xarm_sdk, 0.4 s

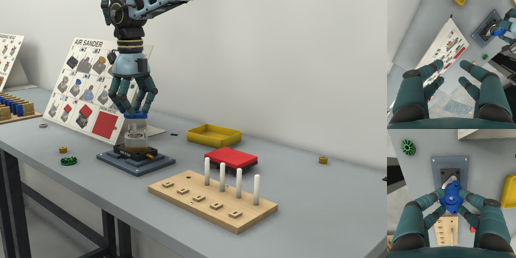R 337 2 1016, 0 -1 -100, 100 -1 0, 23, tips 20 -18 129, 19 21 130, -19 20 130, -19 -19 130. L 442 203 1215, 0 0 -100, -76 -65 0, 28, tips 18 22 131, 19 -22 131, -19 -22 131, -19 22 131. Base. Camera -238 -785 1258, 67 68 -29, 71 -70 -1
right.set_servo_cartesian([336.6, 2.1, 1016.1, 180.0, 0.4, 89.5])
right.set_gripper_position(172)
right.move_thumb(20.1, -18.2, 129.3)
right.move_index(18.6, 20.5, 129.8)
right.move_middle(-18.6, 19.8, 129.9)
right.move_ring(-18.6, -19.0, 129.8)
left.set_servo_cartesian([442.3, 203.3, 1215.0, -179.9, -0.1, -49.8])
left.set_gripper_position(215)
left.move_thumb(18.5, 22.3, 130.9)
left.move_index(18.6, -22.2, 131.4)
left.move_middle(-18.6, -22.5, 131.2)
left.move_ring(-18.6, 22.4, 131.2)
base.move(0.0, 0.0, 0.0)

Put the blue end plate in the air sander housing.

right.set_servo_cartesian([336.6, 2.0, 1008.0, 179.8, 0.1, 89.9])
right.set_gripper_position(54)
right.move_thumb(18.1, -3.2, 123.3)
right.move_index(18.6, -5.5, 117.8)
right.move_middle(-18.6, -6.2, 117.9)
right.move_ring(-18.6, 6.0, 117.8)
left.set_servo_cartesian([442.2, 202.3, 1215.1, -179.8, -0.1, -49.8])
left.set_gripper_position(216)
left.move_thumb(18.5, 21.7, 130.4)
left.move_index(18.6, -21.8, 130.8)
left.move_middle(-18.6, -22.6, 131.0)
left.move_ring(-18.6, 22.6, 131.0)
base.move(-0.1, 0.0, 0.0)
